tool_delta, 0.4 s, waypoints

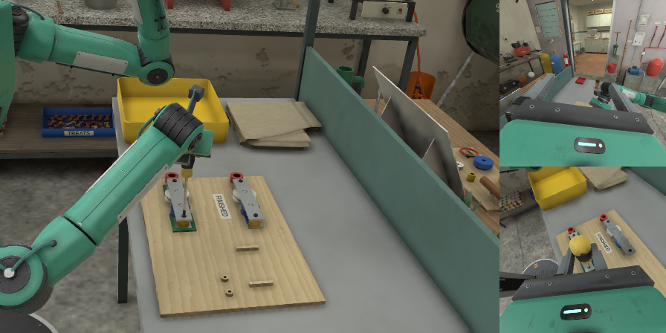R -64 619 1186, 6 62 79, 100 0 -7, 33. L -111 287 1313, 58 7 -81, -80 22 -56, 110. Camera 1665, 5 48 88, 99 -11 0

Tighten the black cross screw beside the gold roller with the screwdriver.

R497500502472499522490 L500500500
